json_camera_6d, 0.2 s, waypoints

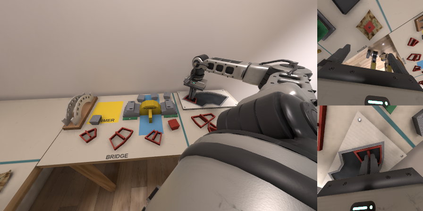R 201 -54 649, 0 75 67, -81 -39 43, 5. L -507 115 144, 0 74 67, 69 -49 54, 110. Base. Head -46 42. Camera 424, 0 -74 -67
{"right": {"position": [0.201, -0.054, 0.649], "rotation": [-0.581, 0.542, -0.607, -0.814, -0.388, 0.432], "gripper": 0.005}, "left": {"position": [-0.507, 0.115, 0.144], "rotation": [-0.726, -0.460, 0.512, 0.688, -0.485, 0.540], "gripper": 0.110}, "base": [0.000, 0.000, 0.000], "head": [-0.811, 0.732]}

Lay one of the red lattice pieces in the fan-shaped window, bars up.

{"right": {"position": [0.200, -0.053, 0.649], "rotation": [-0.580, 0.542, -0.609, -0.815, -0.388, 0.431], "gripper": 0.027}, "left": {"position": [-0.507, 0.115, 0.144], "rotation": [-0.726, -0.459, 0.512, 0.688, -0.485, 0.540], "gripper": 0.110}, "base": [0.000, 0.000, 0.000], "head": [-0.810, 0.732]}
